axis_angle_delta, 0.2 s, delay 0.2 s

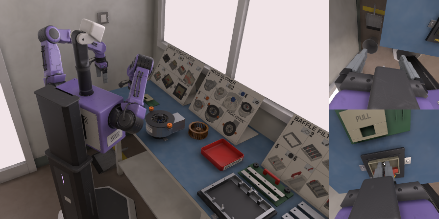R 475 48 35, 0 0 -100, -40 -92 -1, 9. L 461 312 123, 0 0 -100, -39 -92 0, 94. Base. Camera -724 -915 983, 71 44 -55, 54 -84 4

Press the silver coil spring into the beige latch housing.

right position: 0.0 0.0 0.0; gripper: 2.0
left position: 0.0 0.0 0.0
base: 0.0 0.0 0.0
